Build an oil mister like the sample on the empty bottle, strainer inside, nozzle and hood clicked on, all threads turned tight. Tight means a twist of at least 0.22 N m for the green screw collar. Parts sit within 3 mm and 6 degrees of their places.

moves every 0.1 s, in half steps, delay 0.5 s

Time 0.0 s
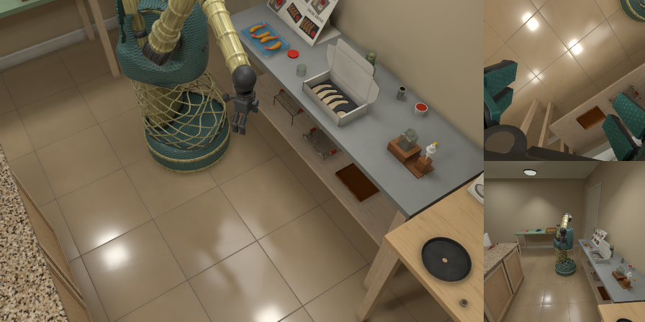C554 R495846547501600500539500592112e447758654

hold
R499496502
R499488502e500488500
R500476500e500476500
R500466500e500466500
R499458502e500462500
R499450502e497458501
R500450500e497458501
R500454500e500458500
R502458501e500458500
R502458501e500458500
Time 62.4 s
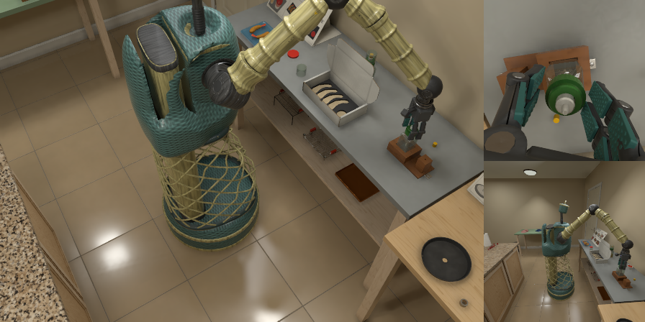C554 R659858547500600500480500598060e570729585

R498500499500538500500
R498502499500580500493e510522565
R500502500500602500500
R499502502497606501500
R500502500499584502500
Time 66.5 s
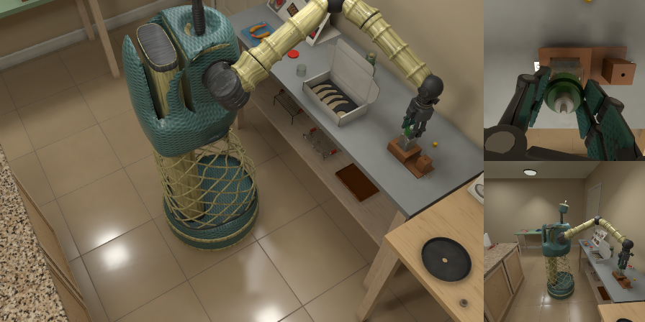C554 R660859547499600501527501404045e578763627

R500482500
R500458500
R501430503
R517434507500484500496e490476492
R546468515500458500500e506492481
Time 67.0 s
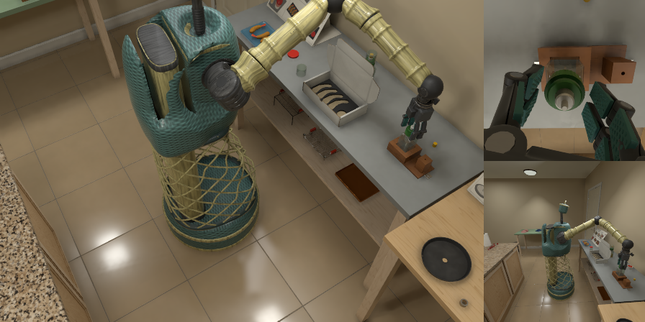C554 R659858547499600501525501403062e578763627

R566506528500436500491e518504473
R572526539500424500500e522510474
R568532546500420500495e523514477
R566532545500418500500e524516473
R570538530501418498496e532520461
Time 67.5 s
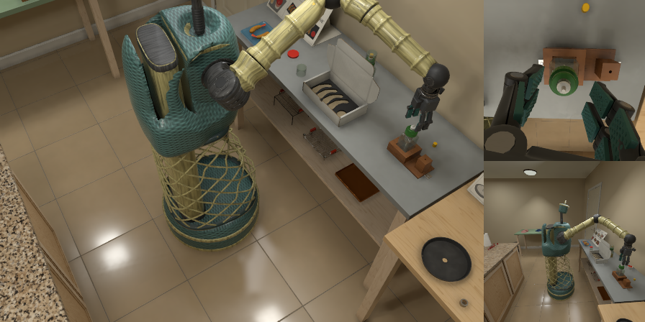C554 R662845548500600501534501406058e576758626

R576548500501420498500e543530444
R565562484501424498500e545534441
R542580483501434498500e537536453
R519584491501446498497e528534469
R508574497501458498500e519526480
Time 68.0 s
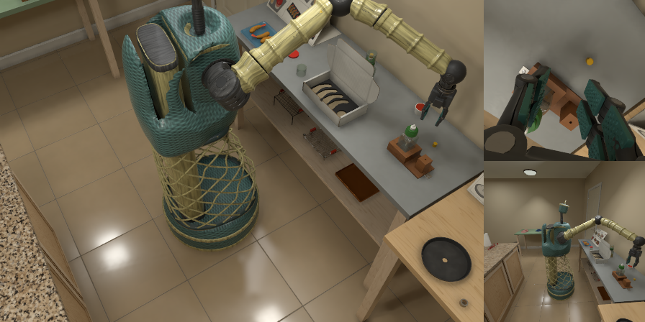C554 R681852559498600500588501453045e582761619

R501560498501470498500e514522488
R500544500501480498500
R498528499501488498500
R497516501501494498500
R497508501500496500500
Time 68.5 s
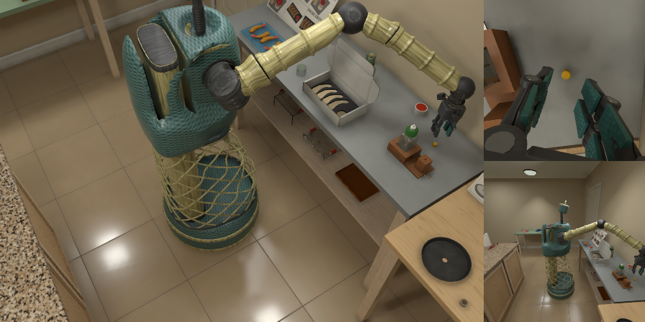C554 R694872556499600499599501514040e592770606

hold
hold
hold
hold
hold
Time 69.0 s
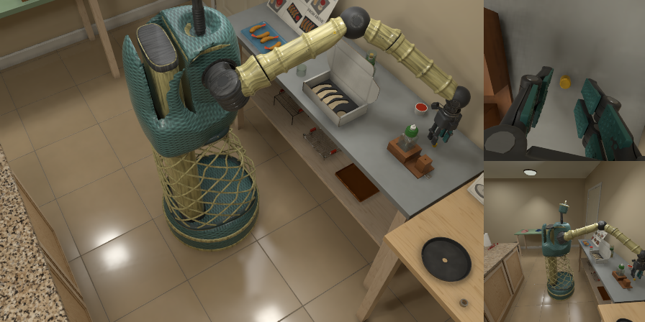C554 R694881556500600500596500528040e595774603

R502512501
R502528501500502500495
R499536502
R499534502501500498494
R499524502
R499512502
R499504502
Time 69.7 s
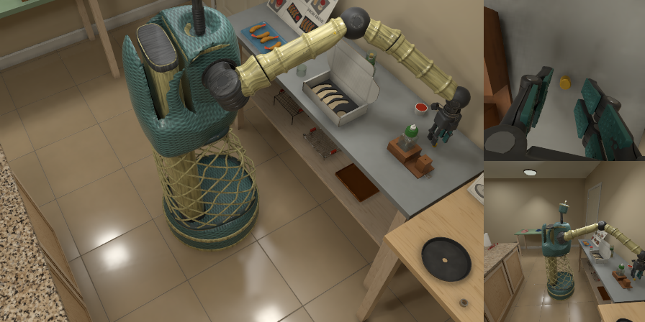C554 R694882556500600500596500528040e595775603

hold
R498498499500500500466
hold
hold
hold
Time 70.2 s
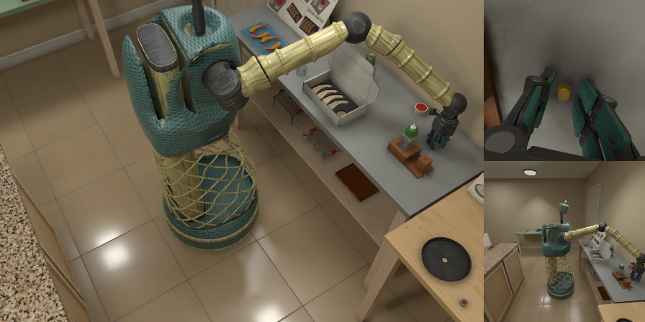C554 R694890556500600500596500528034e597779602

hold
hold
R499486502
R499468502
R496442500e487474510
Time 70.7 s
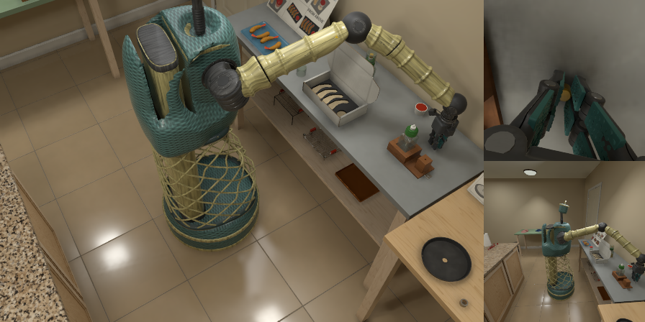C554 R694890556500600500596500528012e597779602

R492418499
R486404498
R474404494
R455412490499500502500e463436517
R436422486e456434523
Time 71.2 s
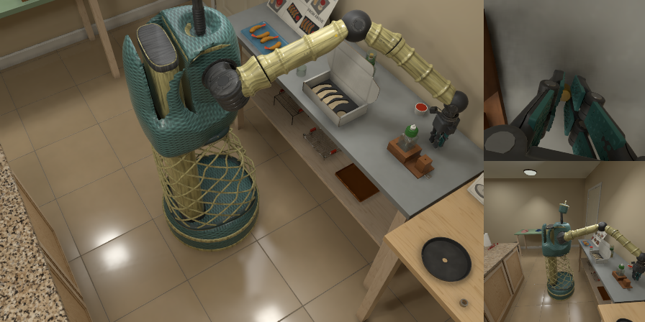C554 R694886556500600500596500528012e596777602

R426428484e450432520
R425428483e447432517
R427430482e448436515
R430432481e449442513
R435442484e454450511
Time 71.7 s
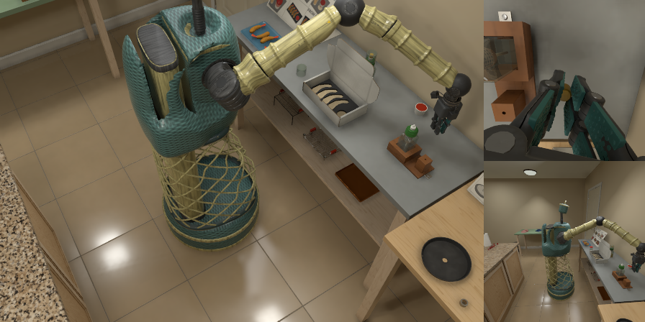C554 R687862554501600500596499528012e588761605

R445460487e463462510
R463490491e480482507
R480516496e497500503
R494522500
R498514499
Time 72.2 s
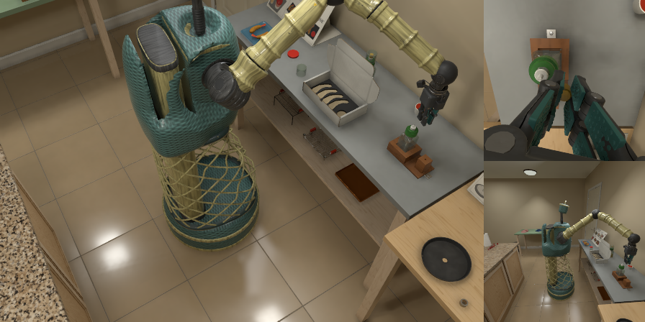C554 R667843549501600500596499528012e573743610

hold
hold
hold
hold
R501510503
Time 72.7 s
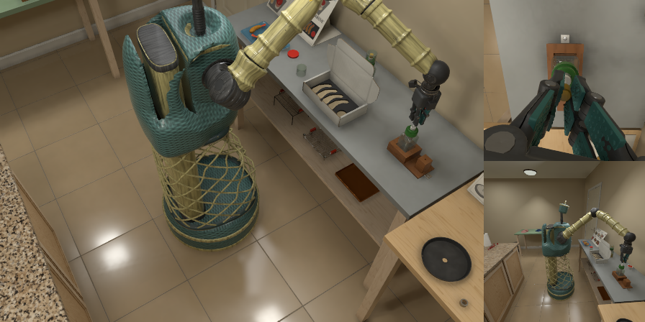C554 R660842547500600500596500528012e569738611

R502518505
R503520503
R502516501
R500514500
R497514501
R499522502
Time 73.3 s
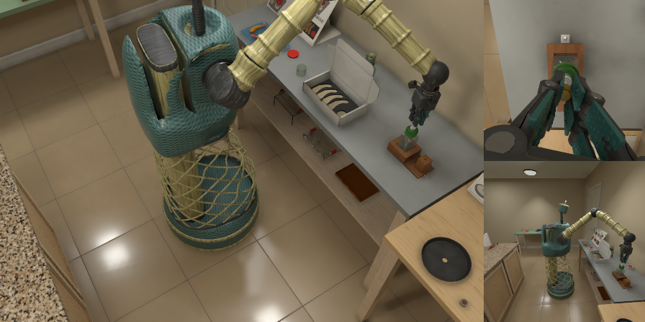C554 R660843547500600500596500528012e569739611

R499528502
R500532500
R500536500
hold
hold
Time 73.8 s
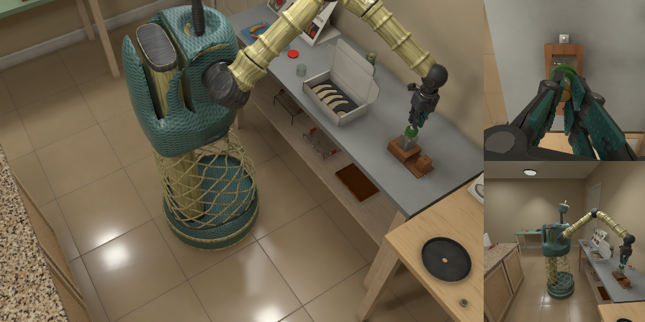C554 R660847547500600499596500528012e570740611

R500524500
R498512499e503504503
R498502499
R499496502
R498494499
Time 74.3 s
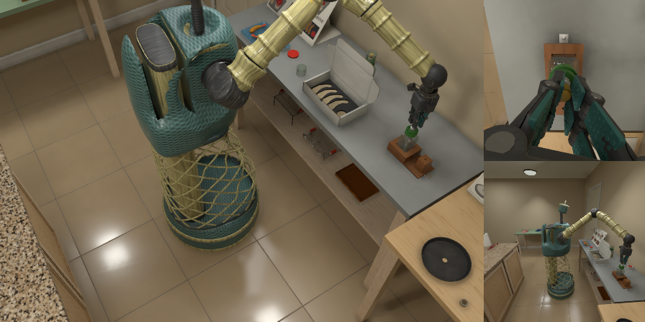C554 R660847547501600499596499528012e571740611

hold
R498500499
R497506501
R499510502
R500512500
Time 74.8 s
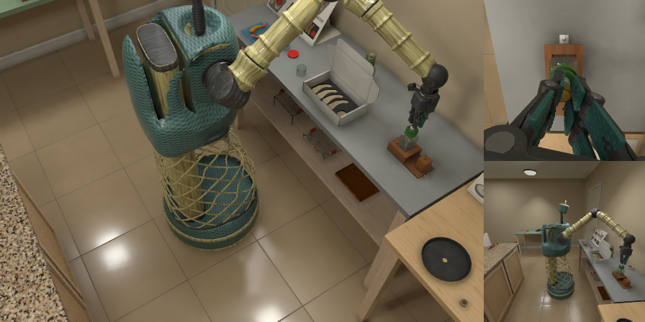C554 R660847547500600500596500528012e570740612

R500514500
R500518500
R500520500
R500522500
R500518500
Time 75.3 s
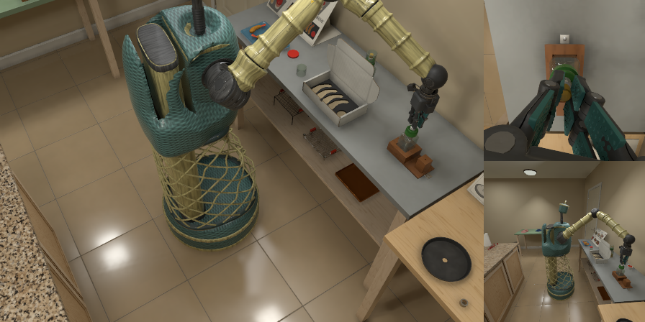C554 R660847547500600500596500528012e570740611

hold
hold
R500510500
R500504500500500500522
hold
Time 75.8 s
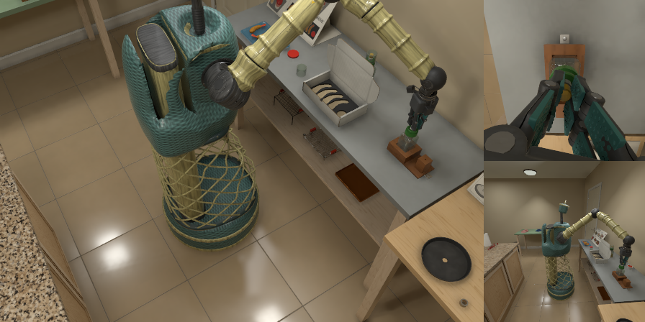C554 R660849547500600500596500528012e571740611

R500502500
hold
R499494502
R499484502
R497468503
R484444513e471480516
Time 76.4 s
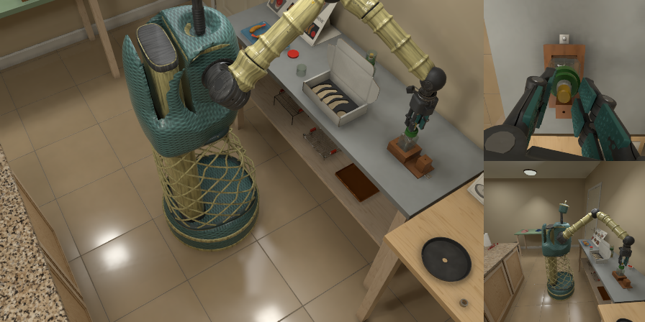C554 R660850547500600500596500528034e571740611

R465430526500500500505e454470531
R440456549e441470547
R422492562499500502504e437476558
R417518567e435480557
R419526568e429460529
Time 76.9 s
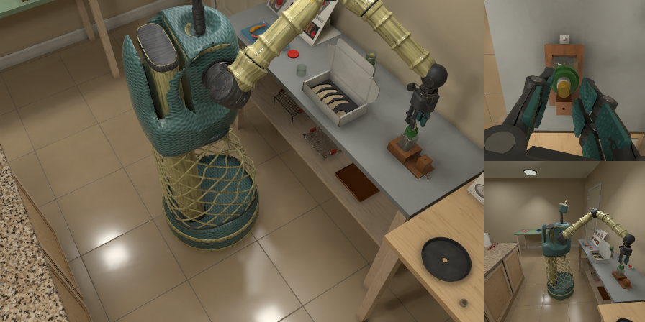C554 R660845548501600500596500528034e570739611

R417526569e424440494
R415524568502500501506e424434474
R418524570e429438468
R421526573502500501503e434442461
R421524575e439450464
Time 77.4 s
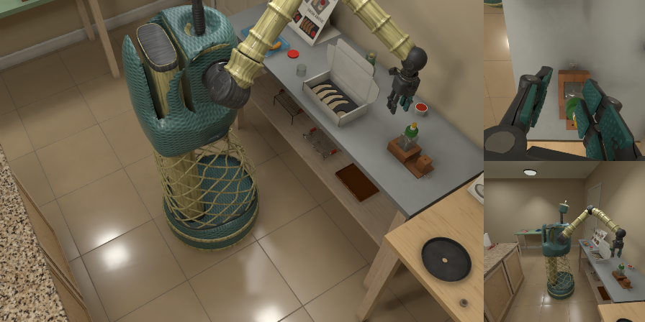C554 R641840562500600499596500528042e553731624

R419524574501500503503e442462478
R421524573e448470485
R423526574500500500503e452474486
R423526574e457476484
R423524574502498501504e462480488
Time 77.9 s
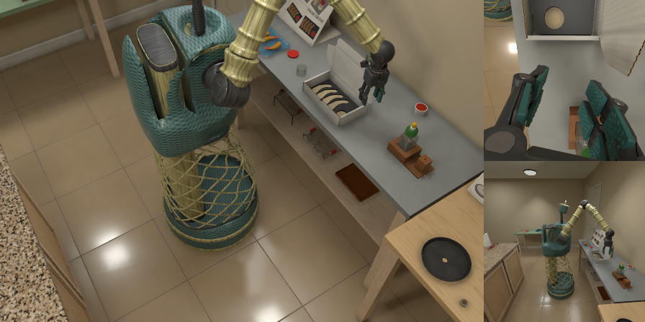C554 R619847582501600500596499528051e533715619

R426524577e468484489
R430526579502500501503e476486485
R433526582e482490486
R434526585e491492485
R439526589e500496489
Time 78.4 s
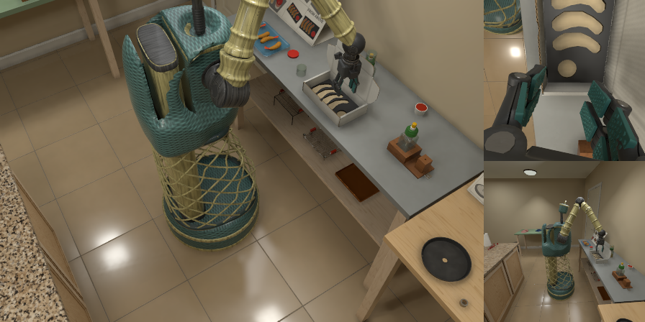C554 R597854602501600499596499528060e518707615

R445524590501500503504e504502502
R451526595e512506507
R458526600e522510509
R464526602e527514513
R470524602502500501503e532516518
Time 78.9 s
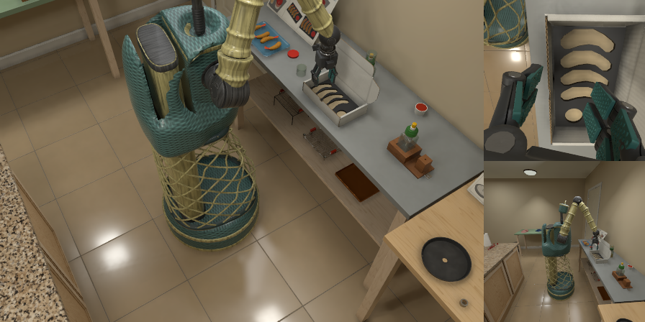C554 R578861625501600499596499528065e511704614

R473522595e535518515
R477522581e538518512
R484522558e540518508
R492524536e536516507
R497520516e526512505
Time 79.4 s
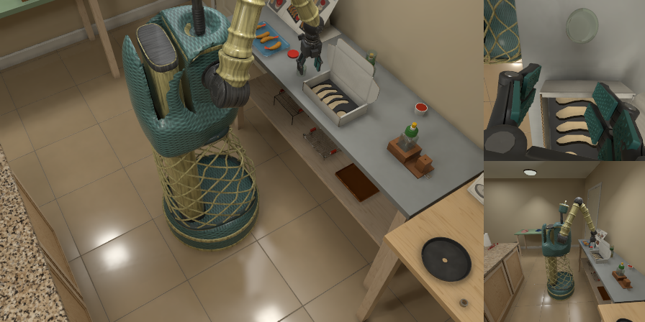C554 R565868651500600498596500528071e512707618

R500512506503500499500e514506504
R499506502e508502501
Re504502500
hold
hold
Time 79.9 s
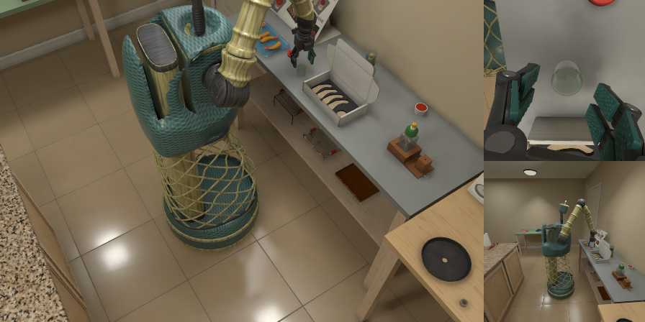C554 R560875668500600499596501528072e521712623

R503508499
R503520499500500500497e524512506
R502534501e538520507
R502542501500500500495e541526511
R500538500
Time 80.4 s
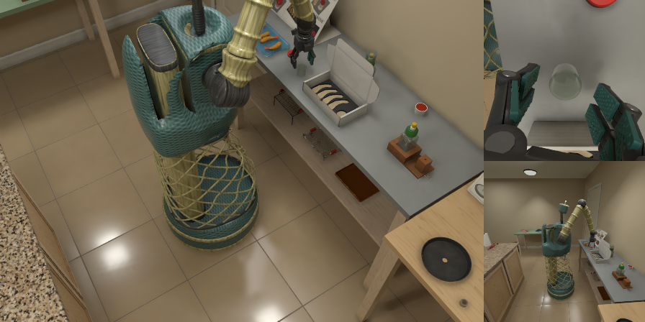C554 R560876668500600500596500528072e522713623

R499526502
R500514500
R500508500
R500504500
hold
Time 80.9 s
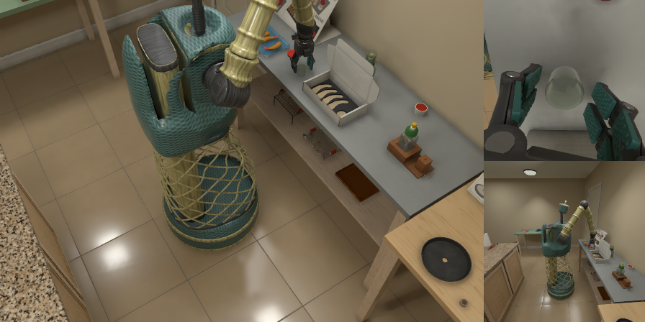C554 R560884668500600499596500528067e529717625

R498500499500500500467
hold
hold
hold
hold
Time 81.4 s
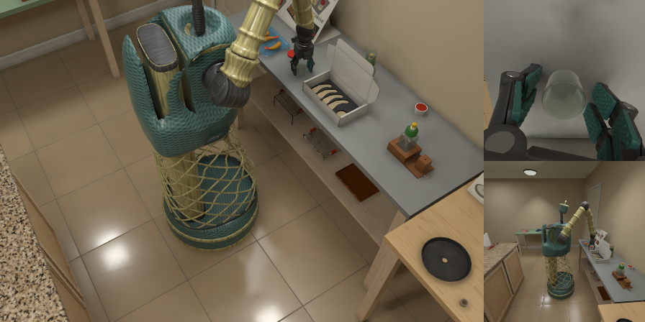C554 R561887668500600500596500528067e532719628

hold
R500486500e505492483
R501468498e498480469
R507440490e481464453
R510418481e472452434
R518414462e477450416
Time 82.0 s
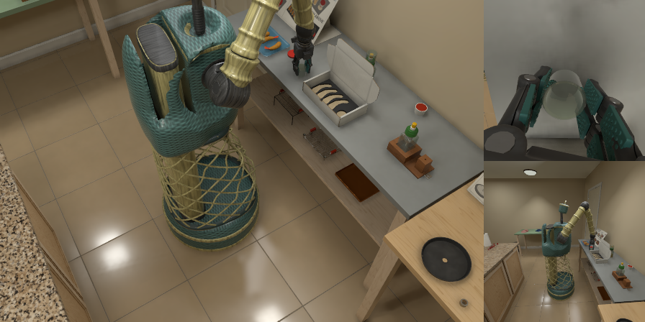C554 R560887668500600500596500528044e532719628

R529426441e487456412
R538444425e499466415
R545460415499500502500e506474418
R548470412e511482422
R551476411e511488427
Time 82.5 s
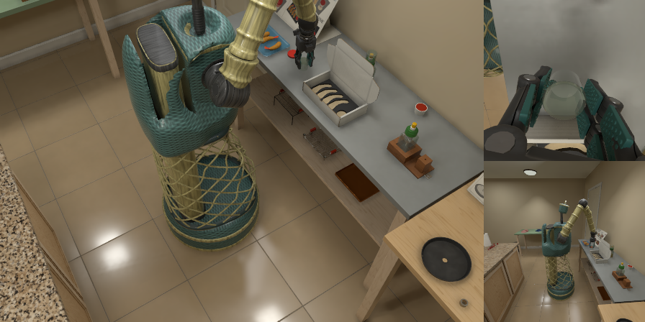C554 R562872665501600500596499528044e528712617

R553478410e511490429
R554478412e510492430
R558478414e511496433
R562478415e511498433
R564478416e510500435
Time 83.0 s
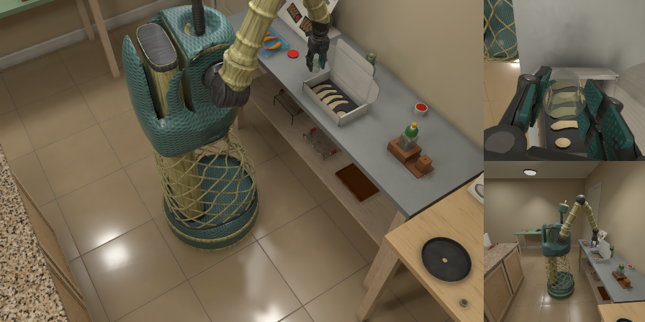C554 R574859643499600501596500528044e529703593

R563478418e509502437
R563478418e509504437
R565478419e510506441
R567476418e510508441
R568476420e511512444
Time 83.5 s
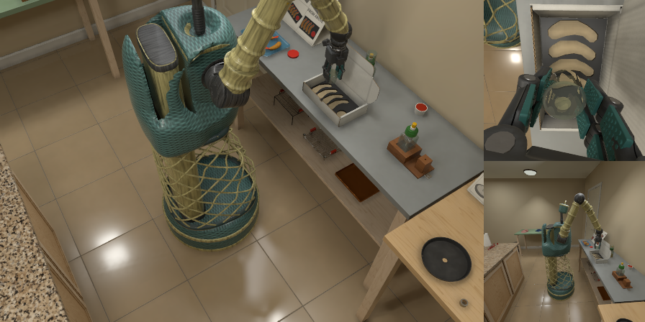C554 R590853619499600501596500528044e532702571

R568478420e512514446
R569478423e514514452
R571476424e516516452
R571478424e517518455
R573478424e519520460
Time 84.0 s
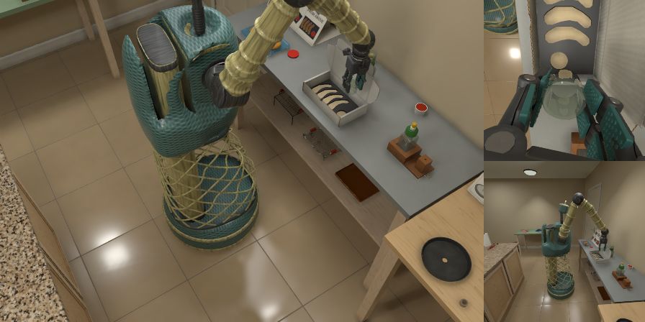C554 R608847597499600501596500528044e536703552

R574476427e523522462
R575478430e526524465
R579478431e528526470
R581478432e532530475
R578480438e533530477
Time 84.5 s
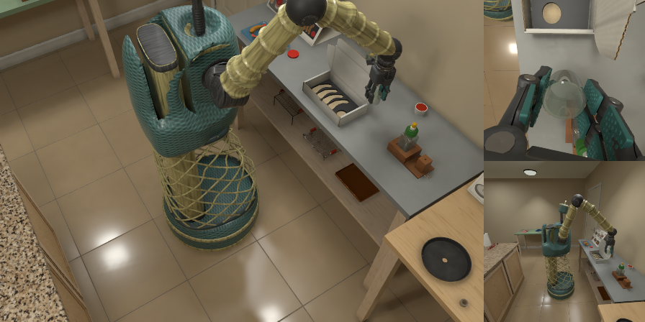C554 R627841575499600500596500528044e540708537

R571488445e535530480
R559498453e532528485
R538514471
R518524488
R505520498
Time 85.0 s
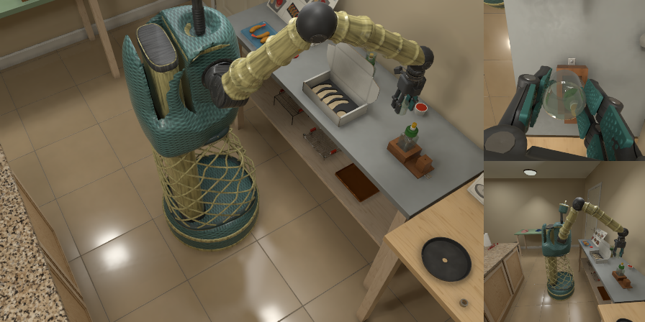C554 R649834556499600500596501528044e547716527

R499512502
hold
hold
hold
hold
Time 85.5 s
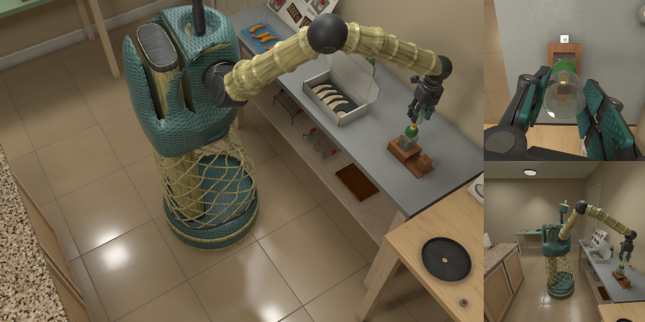C554 R660837547500600500596500528044e556723523

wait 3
R497512503
R497524503
R497536501
R497540501e513514495
R497532501
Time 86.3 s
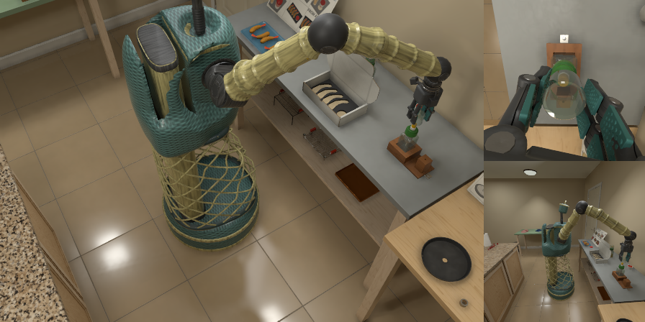C554 R660838547500600500596500528044e556723524

R497522501
R499514502
R499514502
R499514502
R499516502
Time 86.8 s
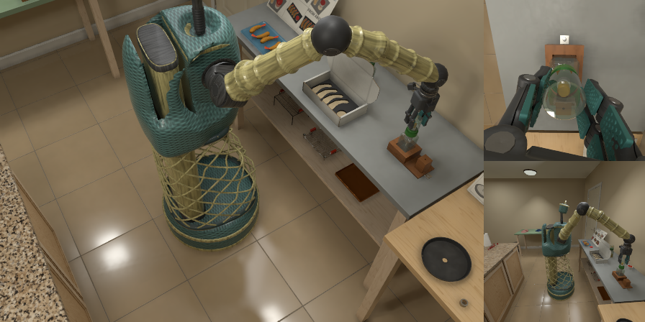C554 R660847547500600500596500528044e559725524

R499516502
R499518502
hold
hold
R499510502
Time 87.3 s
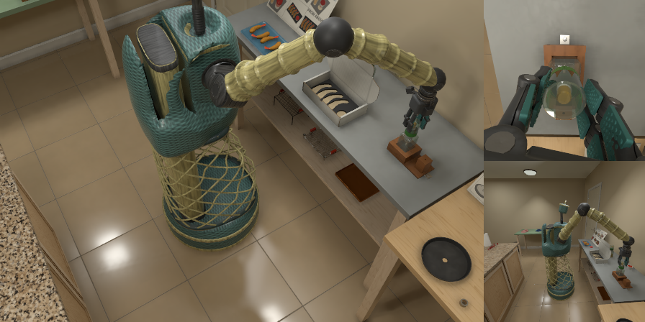C554 R660850547500600499596500528044e561727524

R499504502502500501522
R499502502
hold
hold
R497494501
R498484499
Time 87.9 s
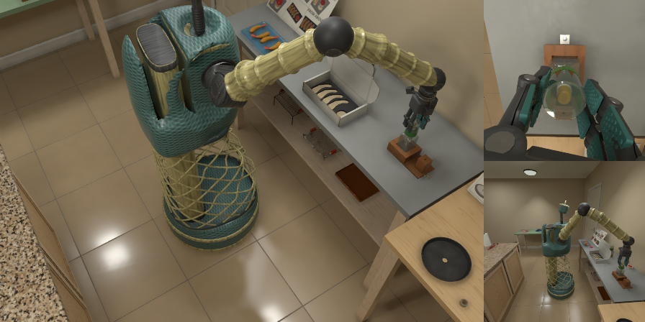C554 R660850547500600499596500528044e561727525

R500472500e487490495
R497446501e476482494
R490428502e466474494
R470436505e457468495
R452460506e453468493
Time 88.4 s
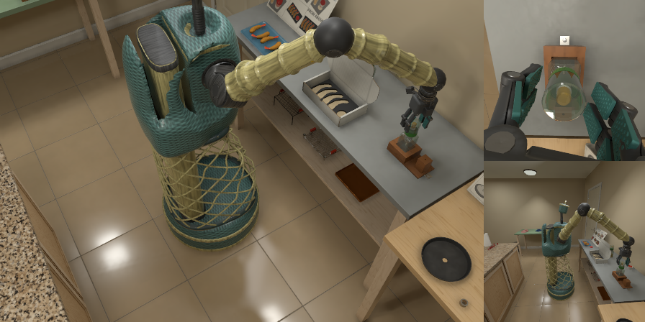C554 R659850547499600500596500528066e561727524

R455478505e459474494
R466486503e471482496
R479492504e483488499
R488496503e489494500
Re496498498
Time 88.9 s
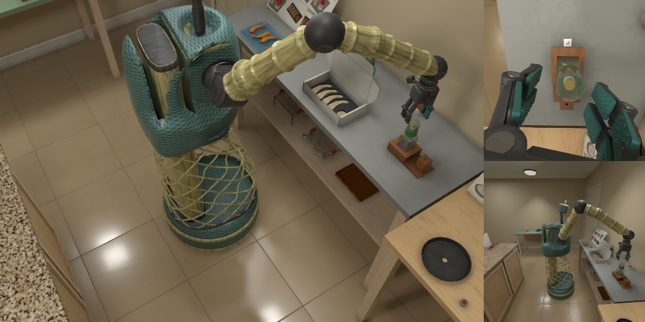C554 R655836547500600500596500528066e554721523

hold
hold
hold
R499498502
hold
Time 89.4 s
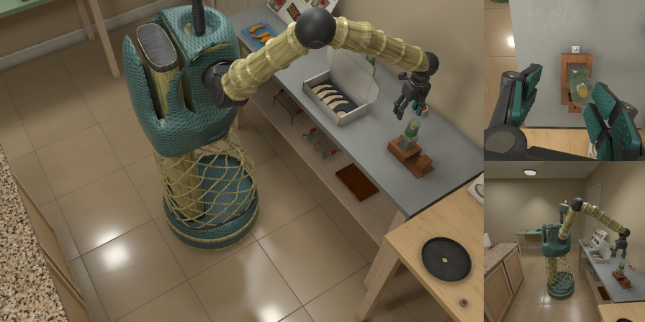C554 R648833548500600500596500528066e546717522

hold
hold
hold
hold
hold
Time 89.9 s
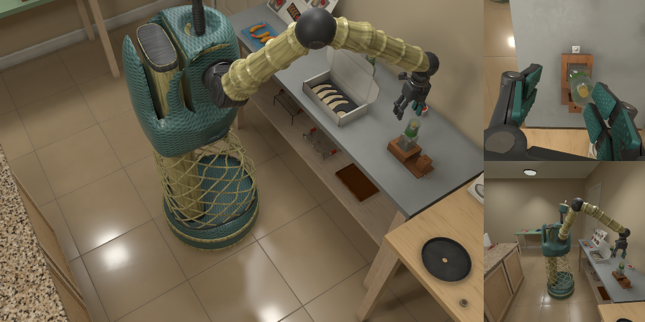C554 R648833548500600500596500528066e546717522

hold
hold
hold
hold
hold
